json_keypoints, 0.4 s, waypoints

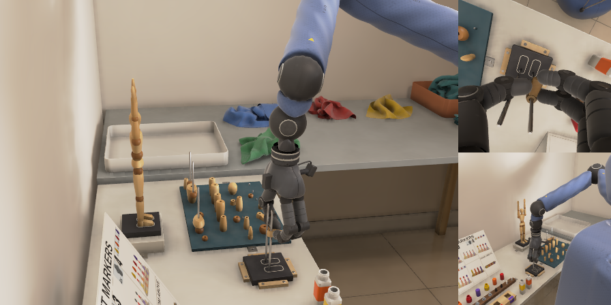R 611 43 100, 1 1 -100, -67 74 0, 6, tips 0 -15 159, 15 13 160, -15 14 160. Camera 471 1027 709, 23 -89 -39, -97 -26 2
{"arm": {"points": [609.3, 42.4, 220.4, 619.3, 33.5, 100.5, 601.8, 52.8, 100.4], "thumb": [0.0, -15.2, 158.8], "index": [15.2, 12.5, 159.9], "middle": [-15.2, 14.2, 160.3]}}

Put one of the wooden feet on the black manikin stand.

{"arm": {"points": [610.0, 42.6, 187.7, 618.0, 36.1, 67.7, 604.6, 50.9, 67.7], "thumb": [0.0, -10.8, 156.0], "index": [15.2, 10.6, 158.9], "middle": [-15.2, 9.8, 158.9]}}
